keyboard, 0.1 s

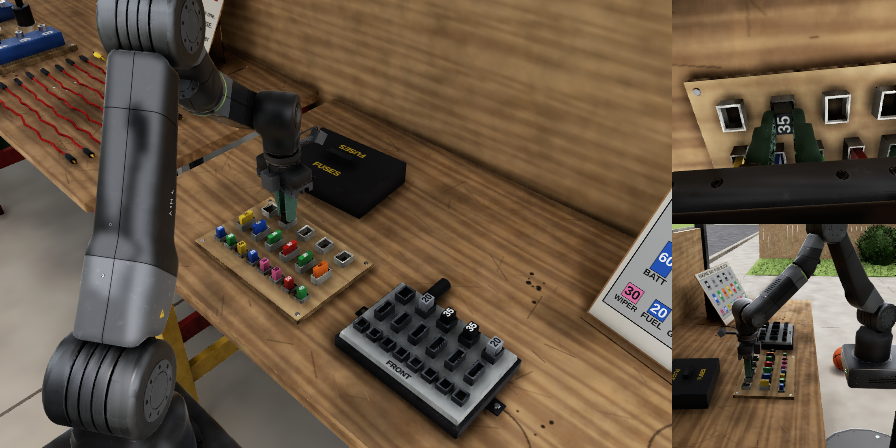R -103 750 933, 0 100 0, 71 0 -70, 15. Base. Camera 795, 0 64 77, 100 1 0

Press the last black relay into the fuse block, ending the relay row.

> r6 x15
